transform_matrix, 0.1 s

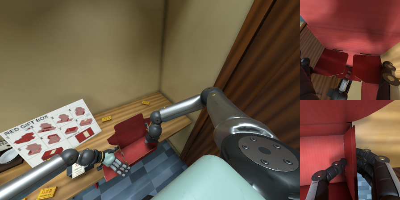R 453 -250 820, 28 -6 -96, 5 -100 8, 15, tips 0 -16 145, 23 18 147, 0 17 147, -23 17 147. L 448 -31 814, -9 -67 -74, 99 -2 -10, 126, tips 0 85 141, 23 -102 129, 0 -94 136, -23 -92 136. Base. Camera 127 -45 1548, 64 -39 -66, -52 -86 0
right matrix: 0.959 0.046 0.280 0.453 0.066 -0.996 -0.062 -0.250 0.276 0.078 -0.958 0.820; gripper: 0.015; thumb: 0.000 -0.016 0.145; index: 0.023 0.018 0.147; middle: 0.000 0.017 0.147; ring: -0.023 0.017 0.147
left matrix: -0.053 0.995 -0.087 0.448 0.744 -0.019 -0.668 -0.031 -0.666 -0.101 -0.739 0.814; gripper: 0.126; thumb: 0.000 0.085 0.141; index: 0.023 -0.102 0.129; middle: 0.000 -0.094 0.136; ring: -0.023 -0.092 0.136
base: 0.000 0.000 0.000

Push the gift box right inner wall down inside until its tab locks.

right matrix: 0.959 0.046 0.279 0.453 0.066 -0.996 -0.062 -0.250 0.275 0.078 -0.958 0.820; gripper: 0.014; thumb: 0.000 -0.015 0.145; index: 0.023 0.016 0.147; middle: 0.000 0.015 0.146; ring: -0.023 0.015 0.146
left matrix: -0.053 0.995 -0.088 0.448 0.744 -0.019 -0.668 -0.031 -0.666 -0.101 -0.739 0.814; thumb: 0.000 0.087 0.140; index: 0.023 -0.103 0.128; middle: 0.000 -0.094 0.135; ring: -0.023 -0.091 0.136
